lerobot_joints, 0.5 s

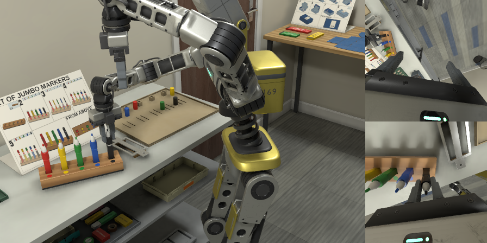R joints 64 25 -64 89 -114 102 119, 476 -105 132, 0 0 -100, -89 -45 0, 24. L joints -23 142 51 81 136 -108 33, 389 259 517, 0 0 -100, 0 100 0, 110. Torso joints 467. Base. Camera 361 1324 935, -10 -88 -47, -99 14 -4
{"right_j1.pos": 64.0, "right_j2.pos": 24.8, "right_j3.pos": -64.4, "right_j4.pos": 89.1, "right_j5.pos": -114.4, "right_j6.pos": 102.4, "right_j7.pos": 119.4, "right_grip.pos": 22, "left_j1.pos": -22.5, "left_j2.pos": 142.2, "left_j3.pos": 51.1, "left_j4.pos": 81.0, "left_j5.pos": 136.5, "left_j6.pos": -108.2, "left_j7.pos": 32.6, "left_grip.pos": 100, "t1.pos": 466.6, "forward.pos": 0.0, "left.pos": 0.0, "turn_left.pos": 0.0}

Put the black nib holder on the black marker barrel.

{"right_j1.pos": 60.4, "right_j2.pos": 23.1, "right_j3.pos": -59.6, "right_j4.pos": 89.0, "right_j5.pos": -118.4, "right_j6.pos": 105.6, "right_j7.pos": 160.9, "right_grip.pos": 35, "left_j1.pos": -22.5, "left_j2.pos": 142.2, "left_j3.pos": 51.2, "left_j4.pos": 81.0, "left_j5.pos": 136.5, "left_j6.pos": -108.2, "left_j7.pos": 32.6, "left_grip.pos": 100, "t1.pos": 466.4, "forward.pos": 0.0, "left.pos": 0.0, "turn_left.pos": 0.0}
